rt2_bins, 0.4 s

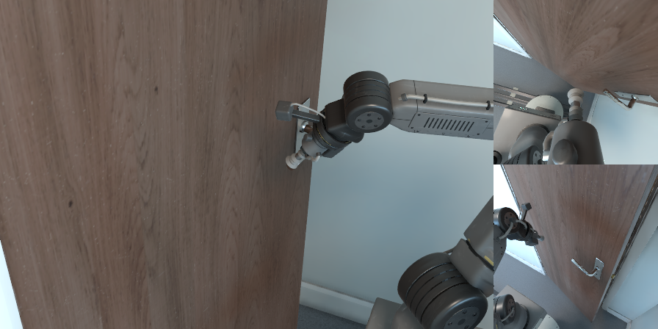R 355 -39 1137, 58 -1 -82, 48 -80 36, 40. Base. Camera 59 981 2048, 26 -71 -66, -93 -36 2

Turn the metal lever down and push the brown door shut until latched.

0 128 119 122 130 115 115 0 128 128 128
